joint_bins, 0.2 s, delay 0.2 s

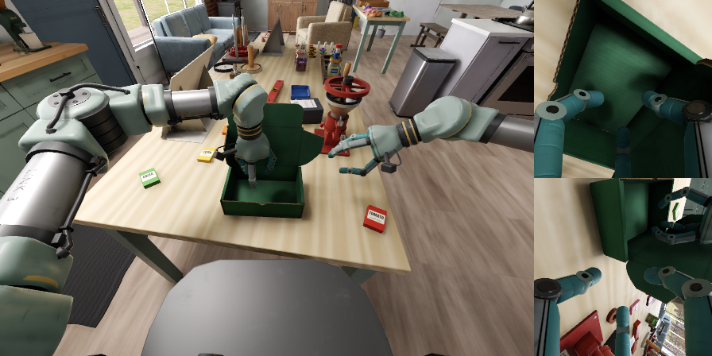R joints 105 62 -112 103 -59 50 138, 523 -207 930, 23 73 -64, 58 42 69, 58, tips 0 -37 147, 32 19 147, -32 18 147. L joints 96 18 -94 91 -116 102 98, 511 30 872, 1 -5 -100, 55 83 -4, 52, tips 0 34 146, 29 -17 146, -30 -17 146. Torso joints 262. Base. Head 0 47. Camera 105 -4 1297, 68 0 -73, 0 -100 0

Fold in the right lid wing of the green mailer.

126 115 130 119 130 124 133 104 128 128 128 128 128 128 128 128 128 122 127 126 127 124 123 130 94 128 128 128 128 128 128 128 128 128 128 128 128 128 128 128
